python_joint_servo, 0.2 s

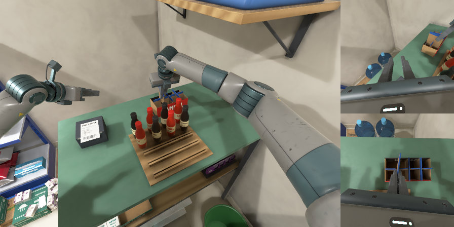R joints 79 11 -73 67 -120 82 38, 816 -18 978, 36 9 -93, 25 -97 0, 2. L joints 49 52 -37 114 -130 65 27, 738 288 1066, 77 -29 -57, -34 -94 1, 27. Torso joints 729. Base. Head -5 42. Camera 140 -5 1461, 74 -6 -67, -8 -100 0
right.servo_j([1.384, 0.192, -1.271, 1.166, -2.087, 1.431, 0.664])
right.gripper.move(0.002)
left.servo_j([0.860, 0.901, -0.651, 1.981, -2.275, 1.134, 0.466])
left.gripper.move(0.027)
torso.move(0.729)
base.move(0.000, 0.000, 0.000)
head.move(-0.080, 0.730)

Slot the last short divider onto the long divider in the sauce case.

right.servo_j([1.373, 0.216, -1.263, 1.166, -2.043, 1.390, 0.513])
right.gripper.move(0.000)
